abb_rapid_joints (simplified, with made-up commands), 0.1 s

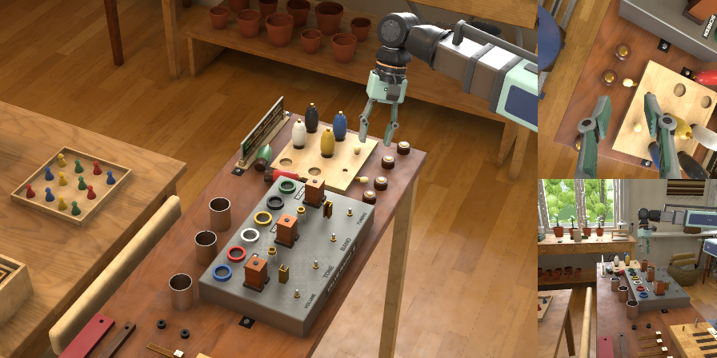R joints 14 93 44 59 22 -98 -129, 595 -48 107, 0 39 -92, 89 43 18, 41. Torso joints 637. Base. Camera 132 1300 1204, 36 -67 -65, -89 -46 -1
MoveAbsJ [14.0,93.1,44.4,58.5,22.4,-98.3,-129.3], v10, fine, tool0;
g_MoveTo 40.7;
Set_torso [637.2];
Set_base [0.0,0.0,0.0];

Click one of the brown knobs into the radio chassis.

MoveAbsJ [14.9,93.2,36.4,50.3,7.7,-95.5,-143.1], v400, fine, tool0;
